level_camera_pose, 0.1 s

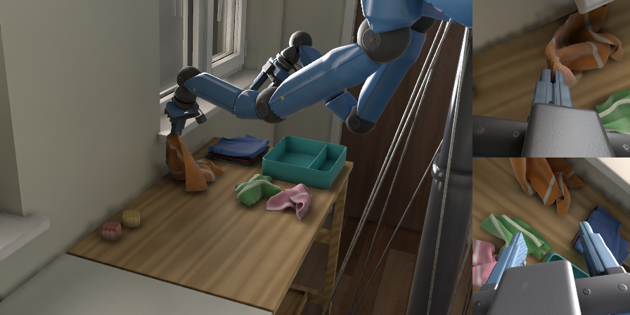R 99 533 1843, -57 82 4, -33 -28 90, 69. L -168 634 1719, -21 90 39, 83 -5 56, 4. Base. Camera 875, 2 39 92, 100 -4 0
R525633711443582504467472590069 L458658680479590539583495556004 B500500500

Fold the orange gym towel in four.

R525635708442582501465474590072 L459653677475587542582496557001
